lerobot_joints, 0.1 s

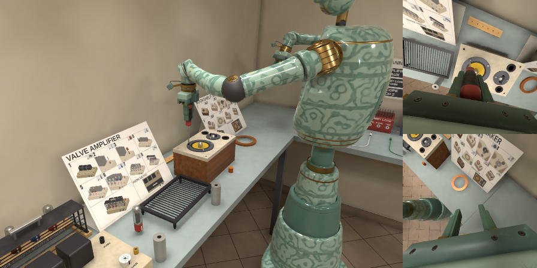R joints 53 86 -49 109 -100 85 -60, 404 -390 394, 24 38 -89, 83 -55 -1, 40. L joints 65 42 -58 74 107 -118 -109, 533 332 293, 1 0 -100, 10 -100 0, 29. Torso joints 499. Base. Camera -181 1318 735, 50 -77 -40, -84 -55 0
{"right_j1.pos": 52.7, "right_j2.pos": 85.9, "right_j3.pos": -49.0, "right_j4.pos": 109.3, "right_j5.pos": -100.5, "right_j6.pos": 84.6, "right_j7.pos": -60.4, "right_grip.pos": 36, "left_j1.pos": 64.8, "left_j2.pos": 41.9, "left_j3.pos": -58.5, "left_j4.pos": 74.2, "left_j5.pos": 106.9, "left_j6.pos": -118.0, "left_j7.pos": -109.0, "left_grip.pos": 26, "t1.pos": 498.5, "forward.pos": 0.0, "left.pos": 0.0, "turn_left.pos": 0.0}

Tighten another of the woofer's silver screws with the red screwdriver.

{"right_j1.pos": 52.7, "right_j2.pos": 85.8, "right_j3.pos": -48.9, "right_j4.pos": 109.3, "right_j5.pos": -100.6, "right_j6.pos": 84.7, "right_j7.pos": -60.4, "right_grip.pos": 36, "left_j1.pos": 63.5, "left_j2.pos": 40.9, "left_j3.pos": -55.9, "left_j4.pos": 73.5, "left_j5.pos": 105.9, "left_j6.pos": -119.8, "left_j7.pos": -135.4, "left_grip.pos": 0, "t1.pos": 498.4, "forward.pos": 0.0, "left.pos": 0.1, "turn_left.pos": 0.0}
